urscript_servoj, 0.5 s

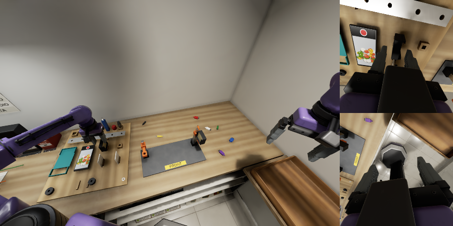R joints 157 63 47 115 80 120 -158, 406 -288 357, 0 0 -100, -34 -94 0, 94. L joints 82 91 87 104 -65 -94 65, 420 494 97, 0 0 -100, 41 -91 0, 44. Torso joints 823. Base. Camera 130 19 684, 71 17 -69, 23 -97 0
servoj([2.7361, 1.1031, 0.8236, 2.0091, 1.4010, 2.0941, -2.7554]) # right
rq_move(0) # right
servoj([1.4240, 1.5903, 1.5122, 1.8067, -1.1276, -1.6385, 1.1359]) # left
rq_move(136) # left
set_torso([0.823])
set_base([0.000, 0.000, 0.0000])

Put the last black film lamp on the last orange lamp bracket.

servoj([1.3939, 1.5661, 1.4643, 1.7821, -1.1834, -1.5392, 1.0979]) # left
set_base([0.000, 0.000, -0.0004])
